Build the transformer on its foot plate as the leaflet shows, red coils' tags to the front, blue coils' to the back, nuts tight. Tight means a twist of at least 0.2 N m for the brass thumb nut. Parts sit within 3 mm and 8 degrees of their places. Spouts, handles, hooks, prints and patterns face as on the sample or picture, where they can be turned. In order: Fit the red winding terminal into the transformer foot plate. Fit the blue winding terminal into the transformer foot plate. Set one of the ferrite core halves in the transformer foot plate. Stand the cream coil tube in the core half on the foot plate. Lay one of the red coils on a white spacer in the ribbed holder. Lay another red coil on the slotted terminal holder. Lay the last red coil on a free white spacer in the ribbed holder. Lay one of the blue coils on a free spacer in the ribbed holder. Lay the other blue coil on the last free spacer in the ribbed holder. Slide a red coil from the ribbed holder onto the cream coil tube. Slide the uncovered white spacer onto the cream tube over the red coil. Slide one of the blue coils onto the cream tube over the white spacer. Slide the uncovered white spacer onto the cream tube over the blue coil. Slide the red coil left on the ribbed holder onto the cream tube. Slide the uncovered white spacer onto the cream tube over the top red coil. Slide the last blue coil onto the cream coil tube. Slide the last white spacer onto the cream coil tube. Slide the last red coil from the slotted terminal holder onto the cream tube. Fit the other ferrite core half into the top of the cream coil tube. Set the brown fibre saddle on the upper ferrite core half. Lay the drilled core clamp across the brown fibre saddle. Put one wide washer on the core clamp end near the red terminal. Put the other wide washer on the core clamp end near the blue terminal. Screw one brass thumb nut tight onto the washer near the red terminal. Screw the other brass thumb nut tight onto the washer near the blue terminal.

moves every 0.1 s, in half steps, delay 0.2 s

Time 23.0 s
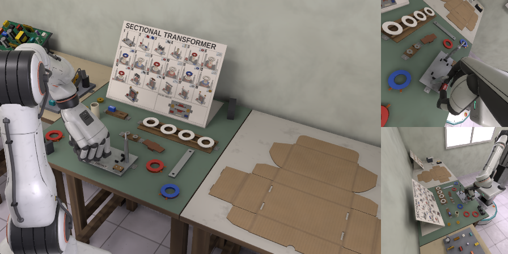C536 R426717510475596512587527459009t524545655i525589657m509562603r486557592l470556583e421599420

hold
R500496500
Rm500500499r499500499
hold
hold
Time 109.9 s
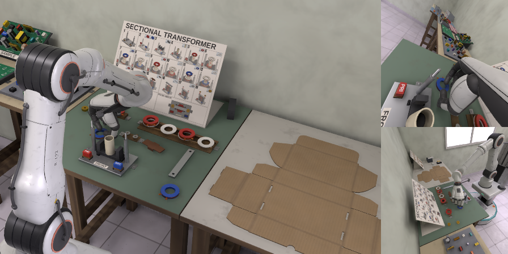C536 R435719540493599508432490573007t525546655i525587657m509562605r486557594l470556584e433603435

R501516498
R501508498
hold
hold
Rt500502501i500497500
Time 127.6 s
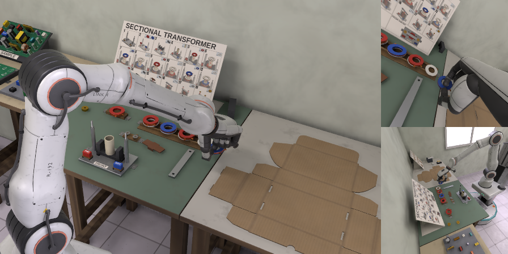C536 R527712513505599509549490586000t524552654i526579657m509564589r486561579l469560572e440601422

R504498517502462501500
R502498516500462500500
R501498515500462500500
R498498516502464501500
R501498515501464503500
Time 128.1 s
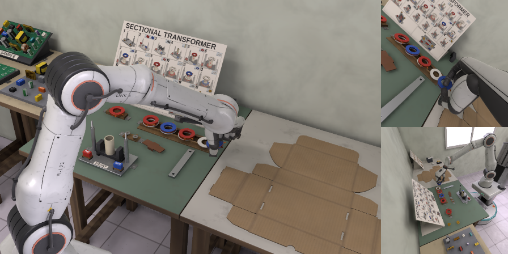C536 R528712518502599510516490598000t524552654i526579657m509564589r486561579l469560572e450605427

R499498514501464503500
R499498514500464500500
R499498514500462500500
R496498516501462503500t504517492
R497498514501464503500
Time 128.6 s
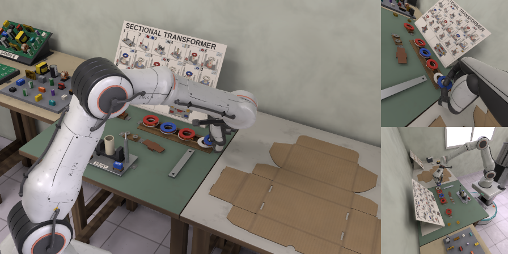C536 R528712523499599510480490597000t524552654i526579657m509564589r486561579l469560572e460611434

R499498514500464500500
R498498516500464500500
R496498516499464502500
R497498514499464502500
R498498516500464500500
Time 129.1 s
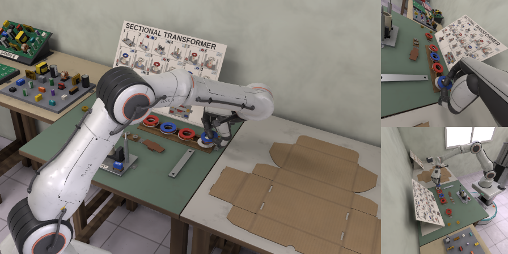C536 R527712527495599509448490584000t524552654i526579657m509564589r486561579l469560572e470620441

R498498516500464500500
R496500516499464502500
R498508512499470502500
R496518509499478502500
R496520505500488500500
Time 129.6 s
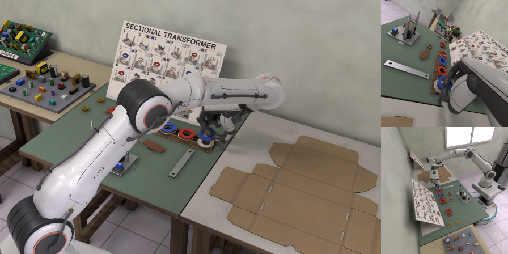C536 R527712531492599507423490562000t524552654i526579657m509564589r486561579l469560572e479633450

R497516501500496500500
R499508497
hold
hold
R500498500
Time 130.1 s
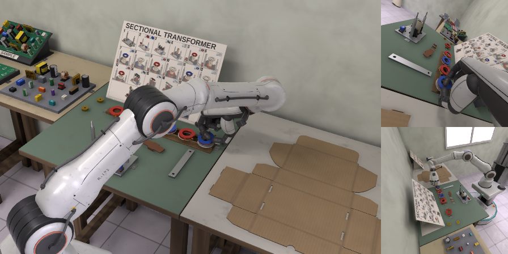C536 R526716532492599507419489558000t524552654i526579657m509564589r486561579l469560572e480636452

hold
R498498499
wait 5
R497496497
hold
hold
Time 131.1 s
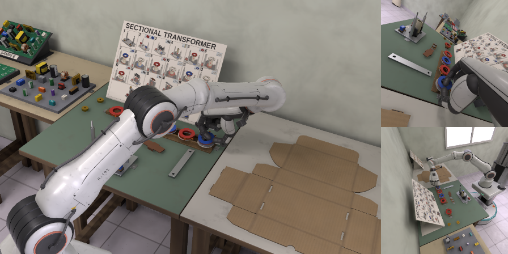C536 R526716532492599507419489558000t524552654i526579657m509564589r486561579l469560572e480636452

R498498499
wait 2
R500502500500498500500
R500508500500496500500
R500510500
R498506499
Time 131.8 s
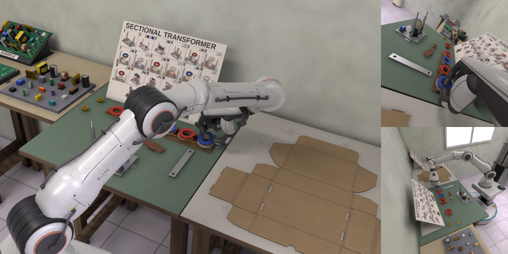C536 R526717532492599506418489557000t524552654i526579657m509564589r486561579l469560572e481637453

R498502499
Rt505517491
R498500499
hold
Rt503511494i502490494
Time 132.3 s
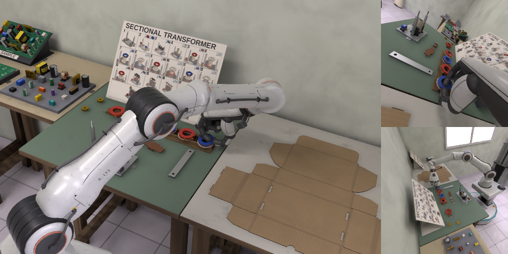C536 R527718532491599506418489557000t524552654i526579657m509564589r486561579l469560572e481638453

Rt501503499i501497499
Rt500499500i500501500
Rt500498500i500502500
Rt500497500i499503500
Rt500497500i499503500
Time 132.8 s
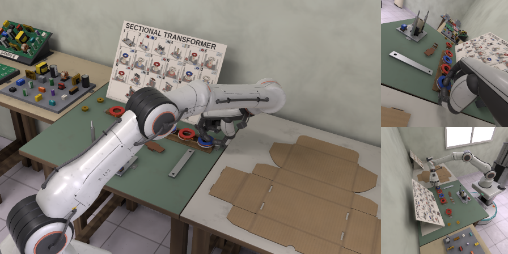C536 R526719532491599506418489557000t524551654i526580657m509564589r486561579l469560572e481638453

Rt500497500i499505500m500499507r500499502l500499502
Rm500497510r500497509l501497507
Ri500502500m500497511r500498506l501498505
Rm500500509r500496506l501498508
R498496499r500497505l501499506
